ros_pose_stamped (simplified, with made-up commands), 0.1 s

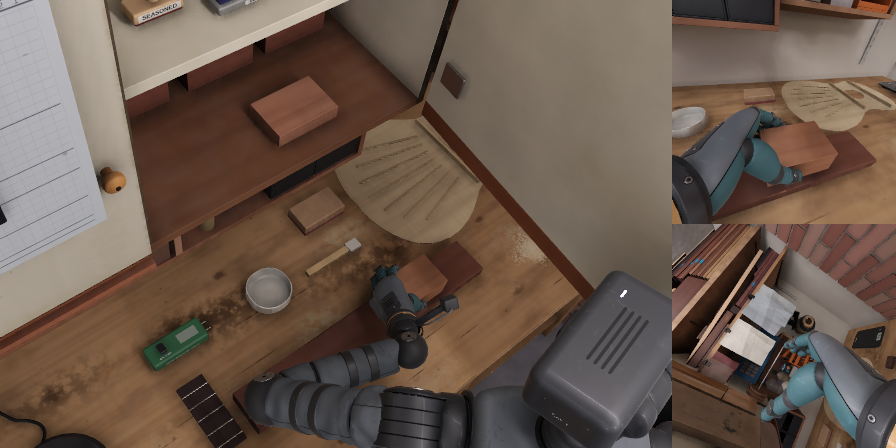R 415 -202 630, 31 94 14, 95 -32 0, 96, tips 15 -12 123, 21 106 124, 4 106 125, -13 107 122, -28 104 102. L 440 142 75, 54 -41 -74, -69 -71 -12, 70, tips 15 -7 126, 21 -93 127, 4 -91 125, -12 -91 122, -28 -91 108. Camera -249 361 1317, 55 -4 -84, 11 -99 12
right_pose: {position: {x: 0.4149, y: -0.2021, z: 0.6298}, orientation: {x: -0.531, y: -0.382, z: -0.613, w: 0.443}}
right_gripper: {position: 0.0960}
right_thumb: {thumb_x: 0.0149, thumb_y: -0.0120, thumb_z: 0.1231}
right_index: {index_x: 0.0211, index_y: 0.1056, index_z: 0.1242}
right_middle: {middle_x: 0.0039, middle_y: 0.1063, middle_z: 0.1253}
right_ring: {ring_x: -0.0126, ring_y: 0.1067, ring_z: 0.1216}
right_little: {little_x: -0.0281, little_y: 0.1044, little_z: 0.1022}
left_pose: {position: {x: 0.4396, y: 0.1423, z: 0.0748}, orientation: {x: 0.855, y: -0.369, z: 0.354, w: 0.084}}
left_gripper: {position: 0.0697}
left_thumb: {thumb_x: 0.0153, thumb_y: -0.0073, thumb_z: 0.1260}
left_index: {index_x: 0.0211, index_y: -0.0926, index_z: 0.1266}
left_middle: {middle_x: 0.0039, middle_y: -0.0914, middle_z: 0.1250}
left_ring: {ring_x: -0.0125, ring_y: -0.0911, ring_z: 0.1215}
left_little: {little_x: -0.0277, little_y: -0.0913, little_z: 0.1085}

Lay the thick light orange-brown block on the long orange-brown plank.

right_pose: {position: {x: 0.4150, y: -0.2020, z: 0.6298}, orientation: {x: -0.531, y: -0.382, z: -0.613, w: 0.443}}
left_pose: {position: {x: 0.4383, y: 0.1408, z: 0.0646}, orientation: {x: 0.856, y: -0.368, z: 0.352, w: 0.089}}
left_gripper: {position: 0.0545}
left_thumb: {thumb_x: 0.0166, thumb_y: -0.0407, thumb_z: 0.1215}
left_index: {index_x: 0.0213, index_y: -0.0796, index_z: 0.1276}
left_middle: {middle_x: 0.0040, middle_y: -0.0798, middle_z: 0.1245}
left_ring: {ring_x: -0.0124, ring_y: -0.0860, ring_z: 0.1217}
left_little: {little_x: -0.0280, little_y: -0.0902, little_z: 0.1092}
